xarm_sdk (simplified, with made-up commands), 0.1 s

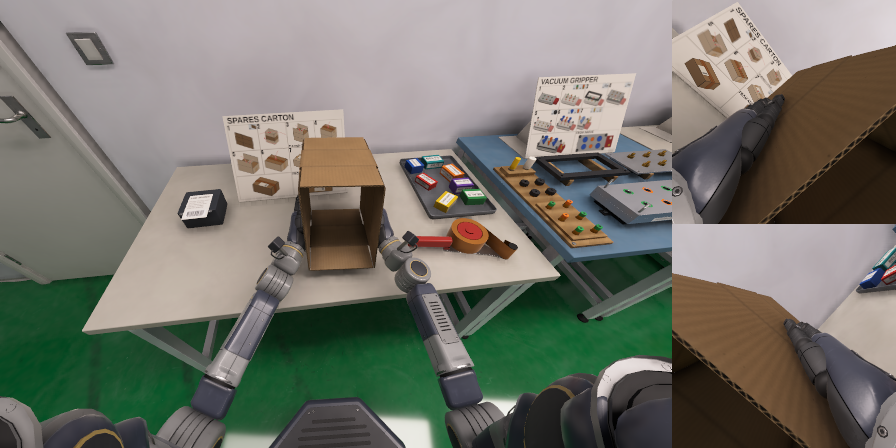R 595 -72 909, 46 89 7, 88 -46 10, 29, tips 54 105 74, 27 144 97, 4 154 102, -18 145 97, -40 123 85. L 593 -3 911, 48 -88 6, -87 -48 -10, 29, tips 55 -104 74, 26 -144 96, 4 -153 102, -18 -145 97, -40 -123 85. Base. Head -3 47. Camera 112 -5 1373, 68 -4 -73, -5 -100 0
right.set_servo_cartesian([594.8, -72.3, 909.2, 56.5, -83.0, -174.0])
right.set_gripper_position(258)
right.move_thumb(54.2, 104.5, 74.5)
right.move_index(26.8, 143.8, 96.5)
right.move_middle(4.3, 153.5, 101.9)
right.move_ring(-17.6, 145.0, 97.2)
right.move_little(-40.2, 122.9, 85.2)
left.set_servo_cartesian([593.2, -2.6, 910.6, -58.8, -83.3, 177.5])
left.set_gripper_position(260)
left.move_thumb(55.0, -104.2, 74.2)
left.move_index(26.5, -143.9, 96.2)
left.move_middle(3.8, -153.3, 101.6)
left.move_ring(-17.6, -145.3, 96.9)
left.move_little(-39.6, -123.0, 84.6)
base.move(0.0, 0.0, 0.0)
head.move(-3.0, 47.0)

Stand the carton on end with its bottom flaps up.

right.set_servo_cartesian([590.2, -65.0, 923.7, 63.5, -86.6, -180.5])
right.set_gripper_position(260)
right.move_thumb(55.2, 104.5, 74.5)
right.move_index(26.7, 142.9, 97.3)
right.move_middle(4.4, 153.2, 102.4)
right.move_ring(-18.0, 144.8, 97.6)
right.move_little(-40.3, 122.8, 85.2)
left.set_servo_cartesian([590.2, -5.6, 927.3, -59.4, -86.8, 178.1])
left.set_gripper_position(265)
left.move_thumb(56.0, -103.5, 75.0)
left.move_index(26.9, -143.0, 97.0)
left.move_middle(3.9, -152.7, 102.1)
left.move_ring(-17.5, -144.9, 97.4)
base.move(-0.1, 0.0, 0.0)
